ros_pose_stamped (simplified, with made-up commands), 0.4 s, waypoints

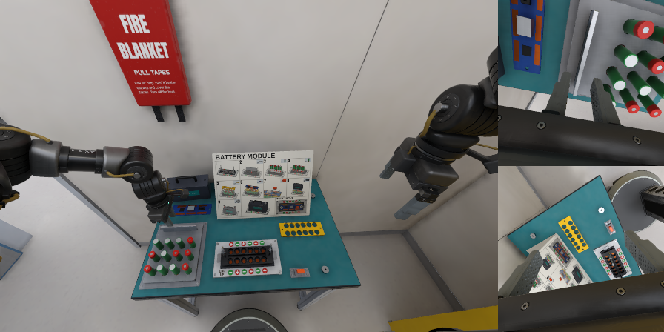R 374 -354 375, 0 0 -100, -96 28 0, 110. L 476 287 94, 0 0 -100, -100 -2 0, 28. Base. Head -2 45. Camera 132 -2 714, 71 -2 -70, -3 -100 0
right_pose: {position: {x: 0.3738, y: -0.3541, z: 0.3751}, orientation: {x: -0.602, y: 0.798, z: 0.002, w: 0.001}}
right_gripper: {position: 0.1100}
left_pose: {position: {x: 0.4765, y: 0.2873, z: 0.0944}, orientation: {x: 0.714, y: -0.700, z: -0.001, w: 0.001}}
left_gripper: {position: 0.0279}
base: {forward: 0.0000, left: 0.0000, turn_left: 0.000}
head: {pan: -0.030, tilt: 0.781}

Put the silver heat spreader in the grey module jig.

right_pose: {position: {x: 0.3736, y: -0.3542, z: 0.3751}, orientation: {x: -0.602, y: 0.798, z: 0.002, w: 0.001}}
left_pose: {position: {x: 0.4748, y: 0.2865, z: 0.0343}, orientation: {x: 0.714, y: -0.700, z: -0.001, w: 0.001}}
